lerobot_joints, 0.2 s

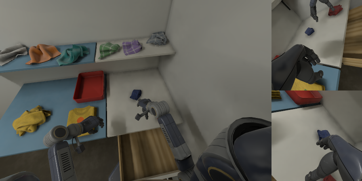R joints -26 -6 14 112 4 -69 -5, 416 -117 852, 0 0 -100, 95 31 0, 95, tips 15 -8 124, 21 101 126, 4 102 125, -12 101 122, -28 101 104. L joints 10 -13 10 114 42 -84 -67, 349 172 851, 6 -7 -100, -64 76 -9, 23, tips 15 -28 124, 21 -66 125, 4 -66 125, -12 -66 121, -28 -68 109. Torso joints 635. Base. Head -10 52. Camera 111 -18 1490, 60 -10 -79, -17 -98 0
{"right_j1.pos": -26.3, "right_j2.pos": -6.1, "right_j3.pos": 13.6, "right_j4.pos": 111.7, "right_j5.pos": 4.4, "right_j6.pos": -68.7, "right_j7.pos": -4.9, "right_grip.pos": 99, "right_thumb_x.pos": 14.8, "right_thumb_y.pos": -8.3, "right_thumb_z.pos": 123.8, "right_index_x.pos": 21.3, "right_index_y.pos": 101.0, "right_index_z.pos": 125.8, "right_middle_x.pos": 4.0, "right_middle_y.pos": 101.9, "right_middle_z.pos": 125.3, "right_ring_x.pos": -12.2, "right_ring_y.pos": 100.7, "right_ring_z.pos": 122.1, "right_little_x.pos": -27.9, "right_little_y.pos": 100.8, "right_little_z.pos": 104.3, "left_j1.pos": 9.7, "left_j2.pos": -13.0, "left_j3.pos": 10.0, "left_j4.pos": 114.3, "left_j5.pos": 41.5, "left_j6.pos": -84.4, "left_j7.pos": -66.9, "left_grip.pos": 24, "left_thumb_x.pos": 15.3, "left_thumb_y.pos": -27.6, "left_thumb_z.pos": 124.1, "left_index_x.pos": 21.2, "left_index_y.pos": -65.7, "left_index_z.pos": 124.8, "left_middle_x.pos": 4.0, "left_middle_y.pos": -66.1, "left_middle_z.pos": 125.1, "left_ring_x.pos": -12.5, "left_ring_y.pos": -66.4, "left_ring_z.pos": 121.4, "left_little_x.pos": -27.8, "left_little_y.pos": -68.3, "left_little_z.pos": 109.4, "t1.pos": 635.4, "forward.pos": 0.0, "left.pos": 0.0, "turn_left.pos": 0.0, "pan.pos": -10.0, "tilt.pos": 51.9}

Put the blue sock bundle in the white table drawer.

{"right_j1.pos": -24.6, "right_j2.pos": -0.9, "right_j3.pos": 16.1, "right_j4.pos": 107.3, "right_j5.pos": 9.6, "right_j6.pos": -70.1, "right_j7.pos": -15.3, "right_grip.pos": 100, "right_thumb_x.pos": 14.9, "right_thumb_y.pos": -8.8, "right_thumb_z.pos": 123.7, "right_index_x.pos": 21.1, "right_index_y.pos": 102.8, "right_index_z.pos": 125.4, "right_middle_x.pos": 4.1, "right_middle_y.pos": 103.1, "right_middle_z.pos": 125.4, "right_ring_x.pos": -12.1, "right_ring_y.pos": 102.7, "right_ring_z.pos": 121.5, "right_little_x.pos": -28.2, "right_little_y.pos": 102.0, "right_little_z.pos": 104.1, "left_j1.pos": 9.7, "left_j2.pos": -13.1, "left_j3.pos": 10.0, "left_j4.pos": 114.3, "left_j5.pos": 41.5, "left_j6.pos": -84.4, "left_j7.pos": -66.9, "left_grip.pos": 25, "left_thumb_x.pos": 15.2, "left_thumb_y.pos": -27.6, "left_thumb_z.pos": 124.1, "left_index_x.pos": 21.3, "left_index_y.pos": -65.6, "left_index_z.pos": 124.9, "left_middle_x.pos": 3.9, "left_middle_y.pos": -65.5, "left_middle_z.pos": 124.7, "left_ring_x.pos": -12.4, "left_ring_y.pos": -66.4, "left_ring_z.pos": 121.4, "left_little_x.pos": -27.4, "left_little_y.pos": -67.9, "left_little_z.pos": 108.8, "t1.pos": 635.4, "forward.pos": -0.2, "left.pos": 0.0, "turn_left.pos": 0.0, "pan.pos": -10.0, "tilt.pos": 51.9}
